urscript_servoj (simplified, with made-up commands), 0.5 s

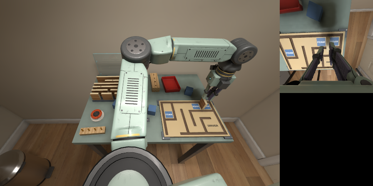R joints 9 108 89 96 72 88 -89, 503 -444 106, 0 0 -100, -27 -96 0, 16. Torso joints 616. Base. Head -14 49. Camera 232 -19 543, 64 -16 -75, -24 -97 0
servoj([0.1492, 1.8925, 1.5618, 1.6708, 1.2497, 1.5444, -1.5463])
rq_move(221)
set_torso([0.616])
set_base([0.000, 0.000, 0.0000])
set_head([-0.2398, 0.8498])

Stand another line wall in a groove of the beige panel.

servoj([-0.1618, 1.9024, 1.3973, 1.8611, 1.2074, 1.6342, -1.1832])
set_base([0.000, 0.000, 0.0001])
set_head([-0.2387, 0.8501])
